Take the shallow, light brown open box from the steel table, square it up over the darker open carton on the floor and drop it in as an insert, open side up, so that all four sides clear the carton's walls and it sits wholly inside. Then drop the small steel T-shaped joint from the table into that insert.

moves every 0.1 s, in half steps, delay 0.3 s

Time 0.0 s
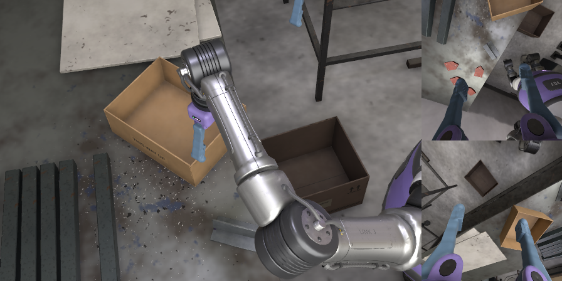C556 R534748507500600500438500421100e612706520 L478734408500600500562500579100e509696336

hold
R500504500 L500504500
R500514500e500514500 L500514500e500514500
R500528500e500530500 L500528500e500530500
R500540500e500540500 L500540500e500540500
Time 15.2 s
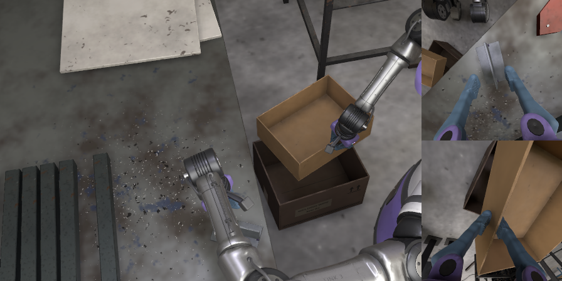C556 R563907509489597522450475583003e622802535 L480813403520598493468500405050e497752331

R482580500503520501500
R491558500503510501500
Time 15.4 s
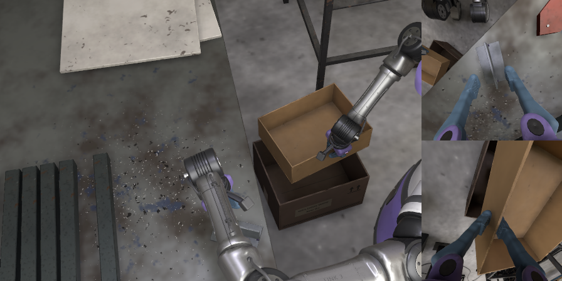C556 R561918509492597524460475588003e617811530 L480813403520598493468500405050e497752331

R496534500
hold
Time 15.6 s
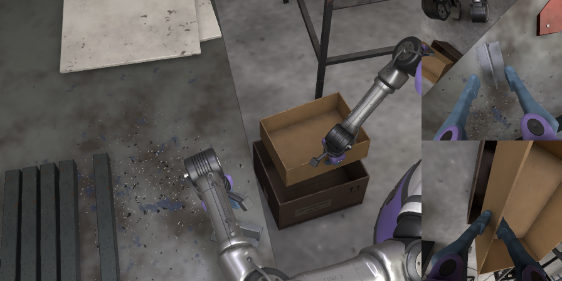C556 R559929509495597525469475592003e614819525 L480813403520598493468500405050e497752331

hold
hold
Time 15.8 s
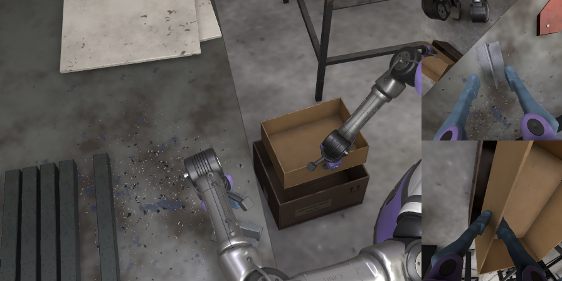C556 R558935509495597525471474592003e612824520 L480813403520598493468500405050e497752331

hold
hold
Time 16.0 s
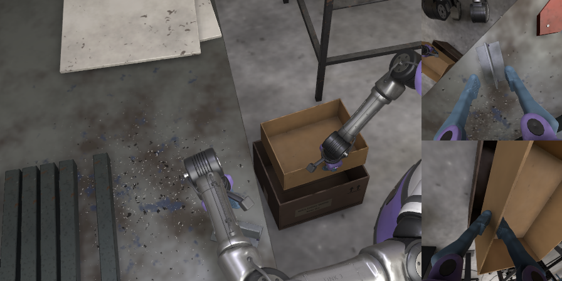C556 R558935508495597525471474592003e612825519 L480813403520598493468500405050e497752331

hold
R498498501
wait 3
R500520500503502501500
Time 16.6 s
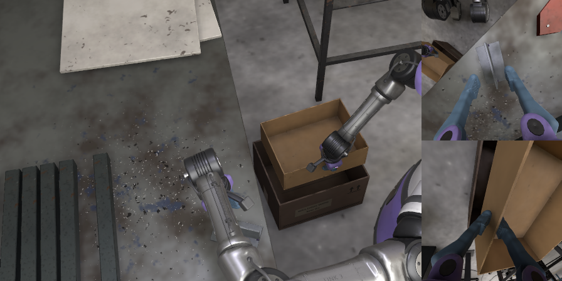C556 R558935509495597525471474592003e612825519 L480813403520598493468500405050e497752331

R499544503
R501558502
R498560501
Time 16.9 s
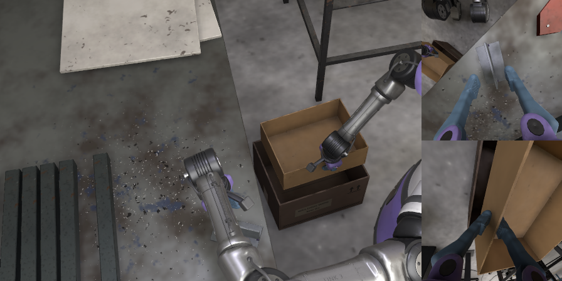C556 R558935509495597525471474592003e612825519 L480813403520598493468500405050e497752331

R497556499503500501500
R498548501
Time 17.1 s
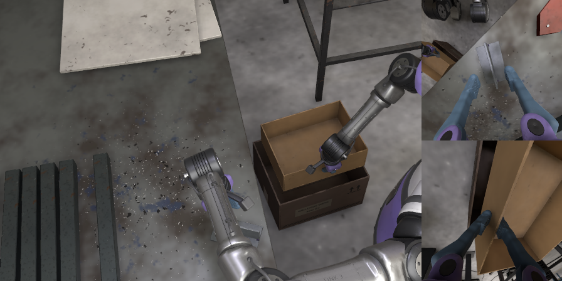C556 R558940509495596526472474592003e611828516 L480813403520598493468500405050e497752331

R498544501503500501500
R498544501
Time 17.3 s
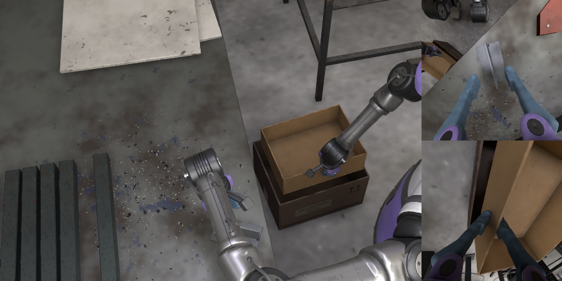C556 R558947509495597526472474592003e610833511 L480813403520598493468500405050e497752331

R500540500
R501534502503500501500
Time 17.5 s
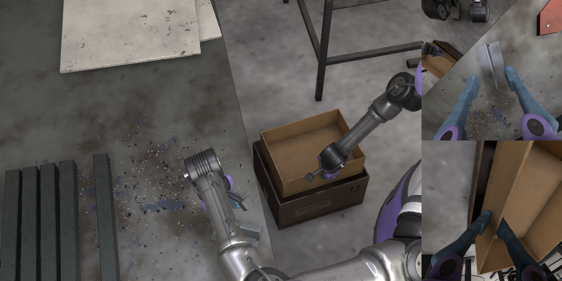C556 R557953509495596526472474592003e609837506 L480813403520598493468500405050e497752331

R498520501
hold
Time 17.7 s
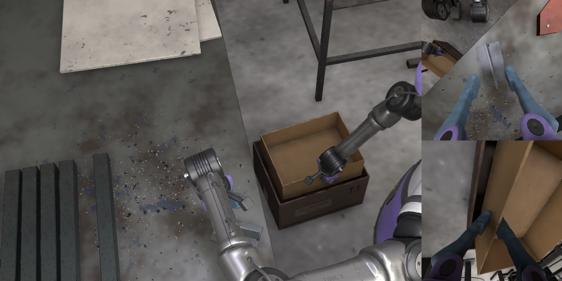C556 R557958509495596526472473592003e608841500 L480813403520598493468500405050e497752331

hold
hold
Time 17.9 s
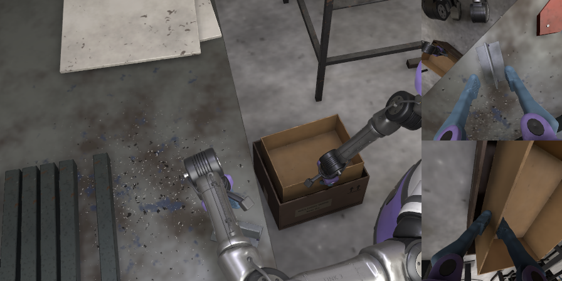C556 R557962509495596527472473592003e607844494 L480813403520598493468500405050e497752331

R501498502502500499534
hold
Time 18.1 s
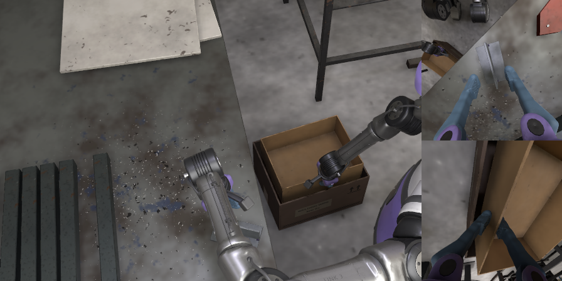C556 R557963509495596527472473592003e607845492 L480813403520598493468500405050e497752331

hold
hold
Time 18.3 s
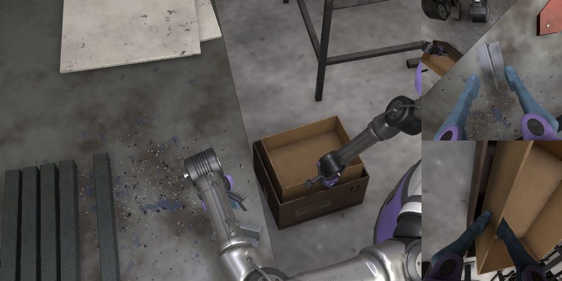C556 R557963509495596527472473592003e607845493 L480813403520598493468500405050e497752331

hold
hold
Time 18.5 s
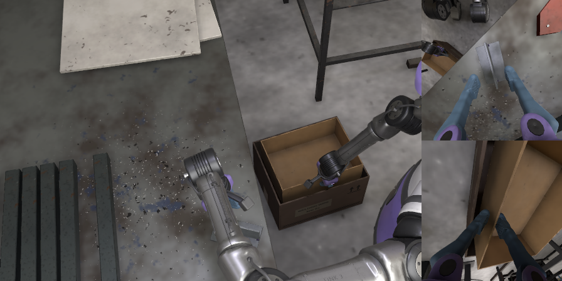C556 R557962509495596527472472592022e607844493 L480813403520598493468500405050e497752331

hold
hold
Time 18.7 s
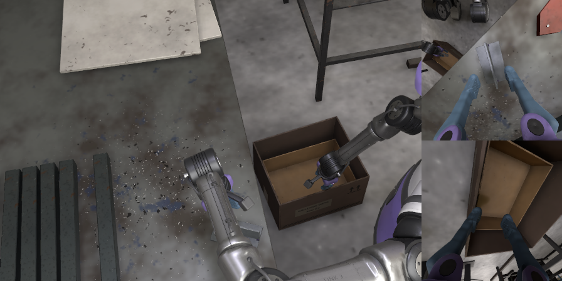C556 R557962509495596528472472592040e607844493 L480813403520598493468500405050e497752331

hold
hold
R500502500
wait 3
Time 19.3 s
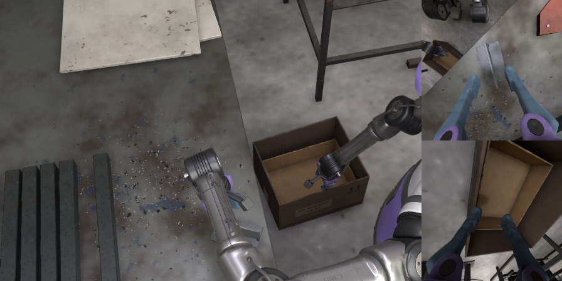C556 R557962509495596528472472592040e607844493 L480813403520598493468500405050e497752331

L500516500e501498502
L500534500e500496504
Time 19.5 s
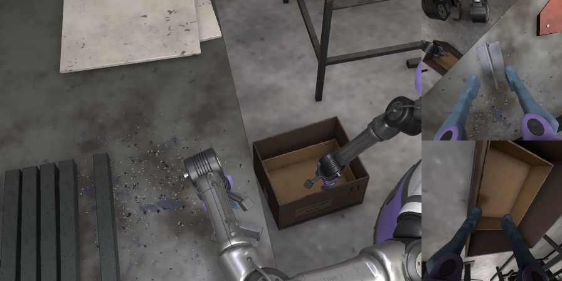C556 R557963509495596528472472592040e607845492 L480813403520598493468500405050e497752331

R500500500 L500548500e497502504
L500554500
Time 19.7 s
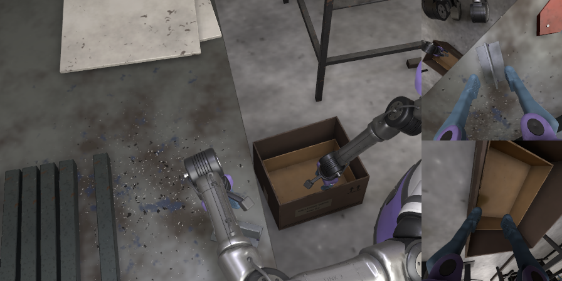C556 R557963509495596528472472592040e607845492 L480813403520598494468500405050e497752331

L500550500
L500538500e498502505
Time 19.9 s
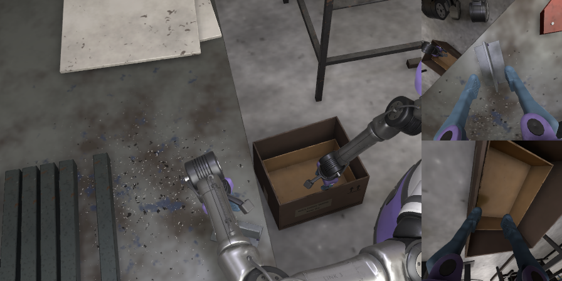C556 R557963509495596528472472592040e607845492 L480817403520598493468500405050e497752332

L502530499e501494506
L500524500501498502500e501494506
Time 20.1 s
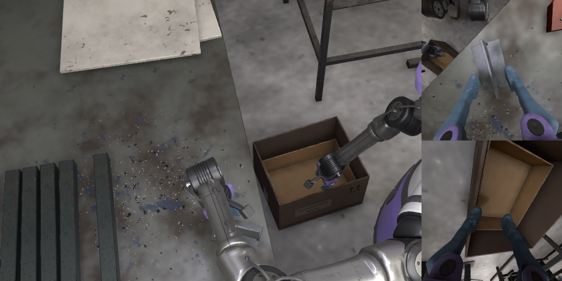C556 R557963509495596528472472592040e607845492 L480824403520598493468500405050e496753333

L499514498
L500504500500500500500
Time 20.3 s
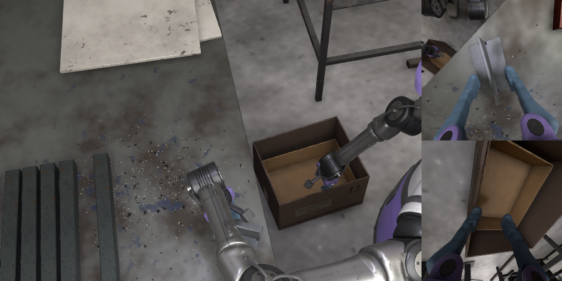C556 R557963509495596528472472592040e607845492 L480828403520598493468500405050e496753333

hold
L500500500
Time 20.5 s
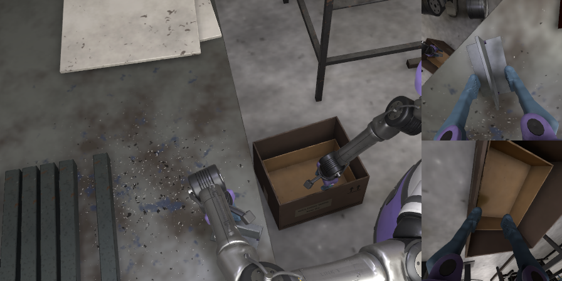C556 R557963509495596528472472592040e607845492 L480830403519598494469500405050e496753334

L500500500500500500460
L500500500500500500460
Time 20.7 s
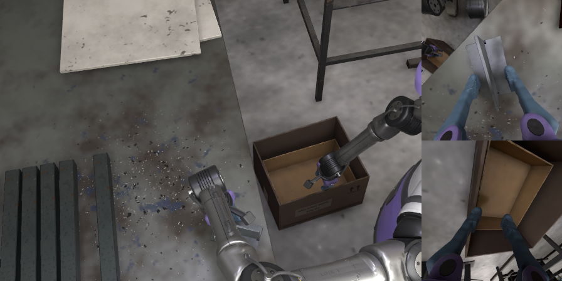C556 R557963509495596528472472592040e607845493 L480830403520598494469500405050e496753334

L500500500500500500460
L500500500500500500460
L500500500500500500474
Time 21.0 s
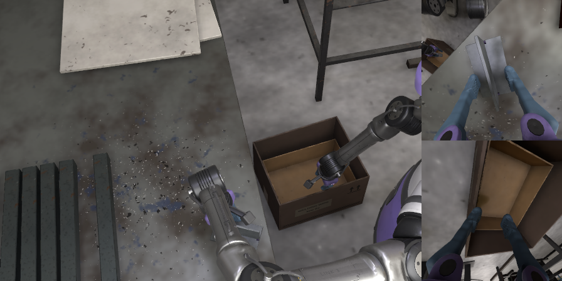C556 R557963509495596528472472592040e607845493 L480830403520598494469500405050e496753334

hold
L500496500
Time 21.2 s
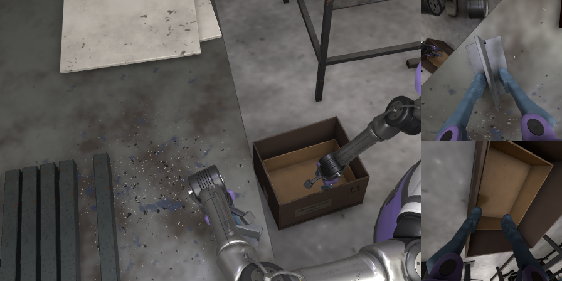C556 R557963509495596528472472592040e607845493 L480830403520598494469500405013e496753334

L503484501
L507470501
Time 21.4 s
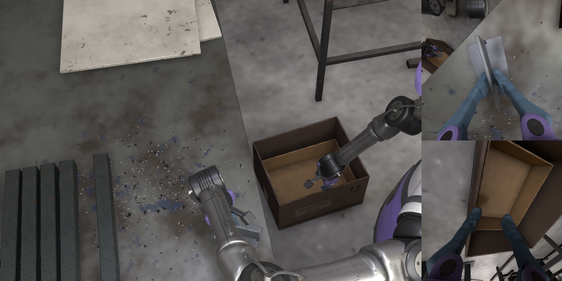C556 R557963509495596528472472592040e607845493 L480830403520598494469500405004e496753334

L510454502
L509444500
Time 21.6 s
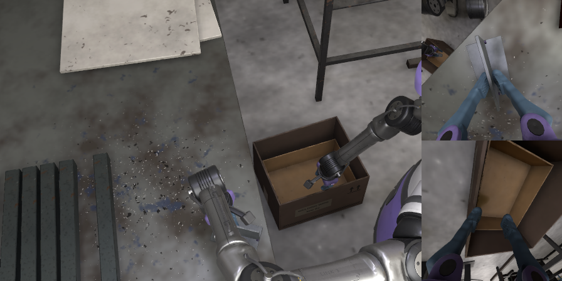C556 R557963509495596528472472592040e607845493 L480830403520598493469500405004e496753334

L507452501
L505466502
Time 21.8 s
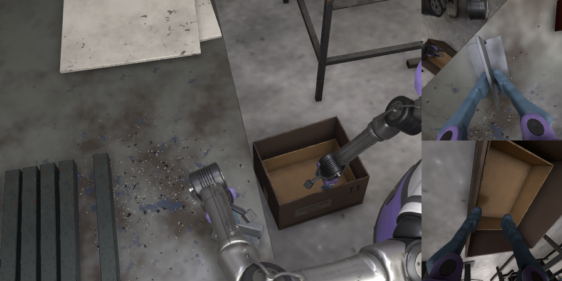C556 R557963509495596528472472592040e607845493 L481826403520598494469500405004e496752334

L503482501
hold
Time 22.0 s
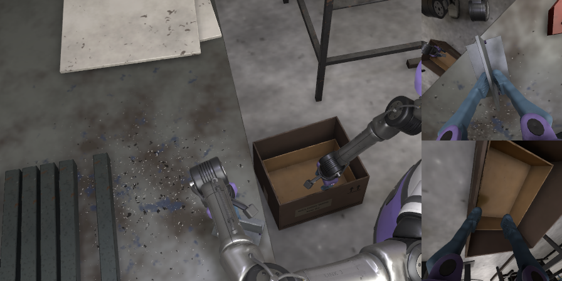C556 R557963509495596528472472592040e607845493 L482820403519598494469500405004e498750333

hold
hold
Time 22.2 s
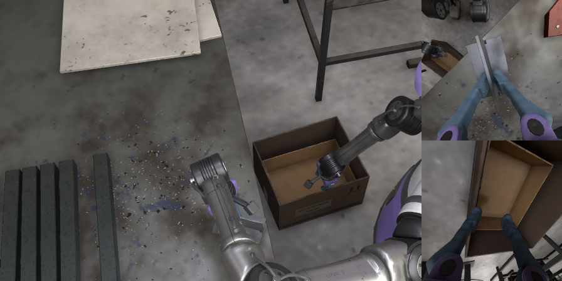C556 R557963509495596528472472592040e607845493 L483818403519598494469500405004e498749332

R500478500500500500510 L504496505499496498500
R499452498e506458570 L511496510498490496500
R499426498499498503500e507438591 L517494517499484494500
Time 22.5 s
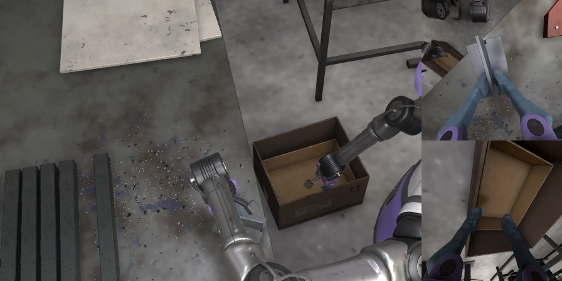C556 R557963509495596528472472592040e607845493 L483818403519598494469500405004e498748332

R499408494495496504500 L521494517499480494500
R498400492494494505500 L525494519498478492500
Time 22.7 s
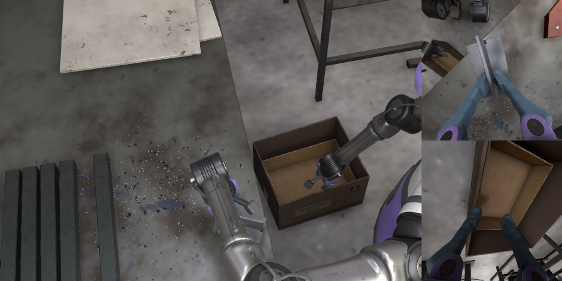C556 R557961509495596528472472592040e607843496 L483818403520598494470500405004e498748333

R496396486494492505500 L528494522498476492500
R494396483492490506500 L527496525498474492500
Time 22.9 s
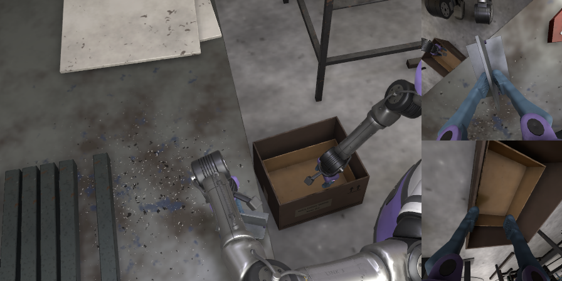C556 R557953508494596528471472592050e608837506 L485817405522597495476500403004e498748334

R492396484492490506500 L526494523500474491500
R493398485492490506500e519434546 L526494523500476491500
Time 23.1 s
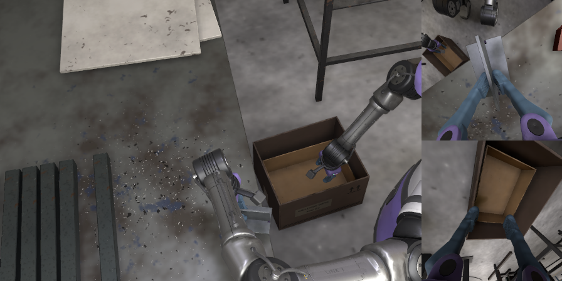C556 R557942508491596525470473591050e611829516 L488817407526597496484500401004e498747335

R495396485490490507500e522432543 L528494522500476491500
R497396484490488507500e527436538 L529494524500474491500
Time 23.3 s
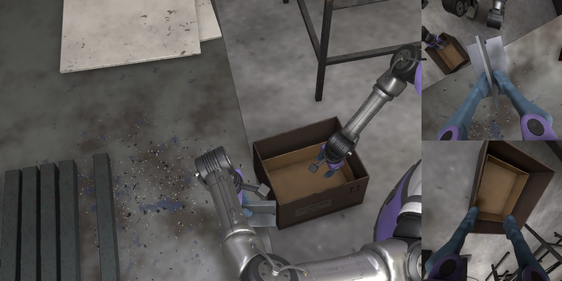C556 R557930506487597522467475591050e613821523 L491817410529596498494500400004e498747336

R496396486492488506500e529438535 L526494523503474492500
R496396486492488506500e529440529 L526494523503474492500
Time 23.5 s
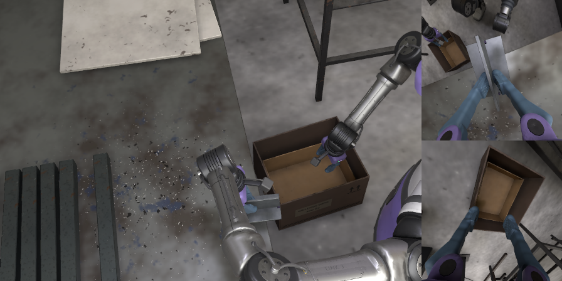C556 R556919504484597519464476590050e616814528 L494817412532595501504500400004e498746337

R494396483490488507500e529442524 L526494523502476490500
R493396479490488507500e525442519 L527494525503476492500
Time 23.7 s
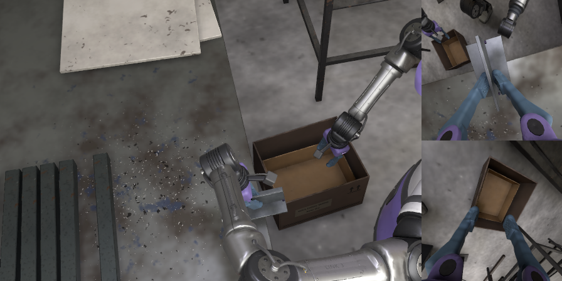C556 R556907502480597515461479590050e619807533 L497817415535594504514499401004e498746337

R492398477490488507500e525446517 L526494523503474492500
R491398476490488507500e518450509 L526492523503474492500
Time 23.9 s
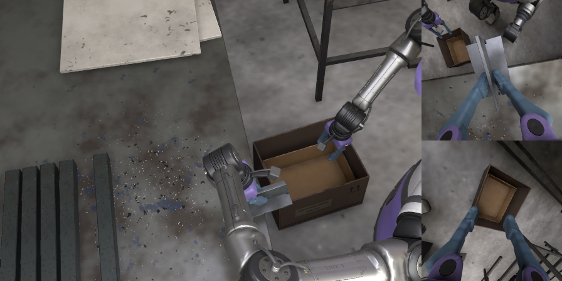C556 R555895501477597511457480588050e622800536 L500816418537593509524500403004e498746337

R489402472489488505500e515448508 L526494523505476491500
R485402467489488505500 L526494523505476491500
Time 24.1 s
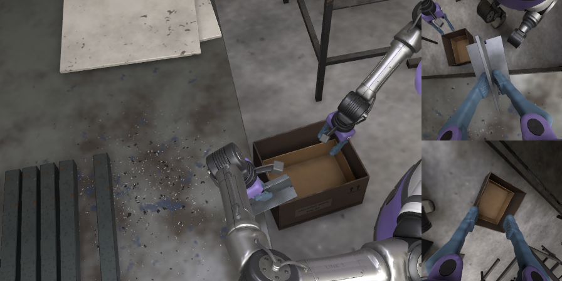C556 R555884498474596506454482587050e625794538 L503816421539591513533500406004e498745337

R483402464489488505500 L526494523505474491500
R482404462489488505500 L526494523506474493500
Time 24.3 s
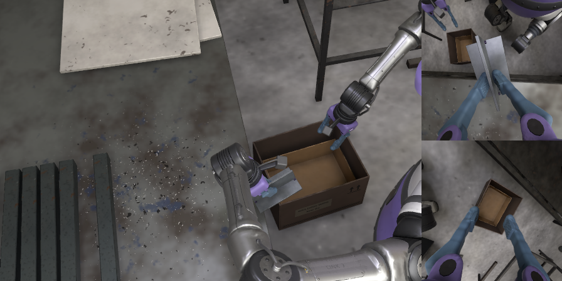C556 R554872495471596501450484585050e628788540 L506816423540590518543500410004e498745337

R481406458491488504500 L524494524506476493500
R477408456491488504500 L524494524506476493500
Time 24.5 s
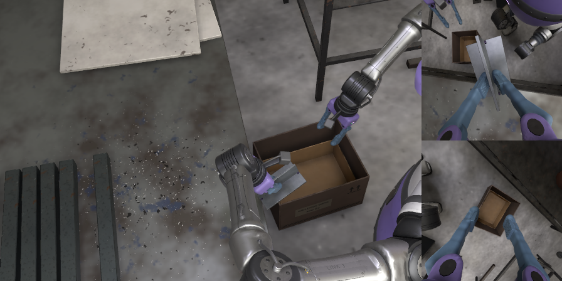C556 R552861492469595496447487584050e629782540 L509815426541588524551500414004e499745337

R476410454489488505500e486462493 L524494524506476493500
R475410452487488506500e479462488 L523494520506478495500
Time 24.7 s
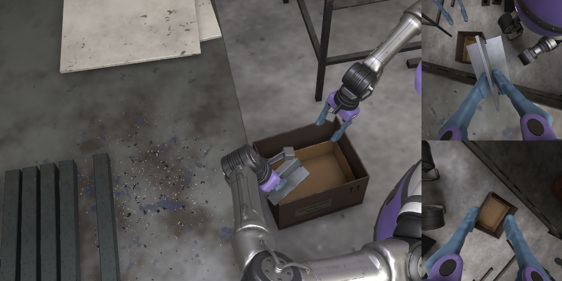C556 R550850488468594490443489582050e629778540 L512815429540587530560500420004e499744336

R474410448489486505500 L519494518505480496500
R473414446489486505500 L515496513505486496500
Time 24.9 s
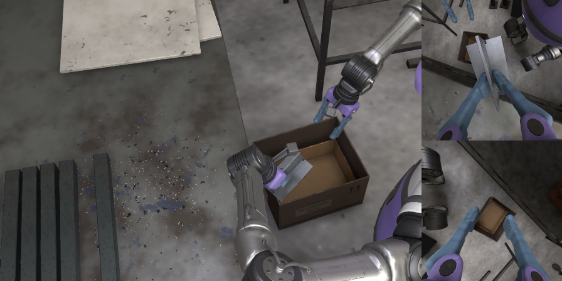C556 R548840483467593486440490579050e628774540 L515815431539585535567500426004e499744336

R472416445489488505500 L509496509504492498500
R468416442489488505500 L504496503502494499500
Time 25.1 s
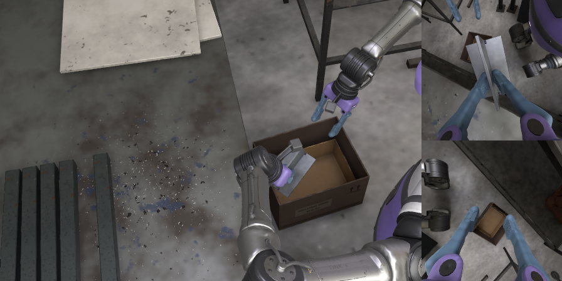C556 R545830477466592480436493577050e626770539 L517815434538584540573500432004e500743336

R468420440489486505500
R462428434489486505500
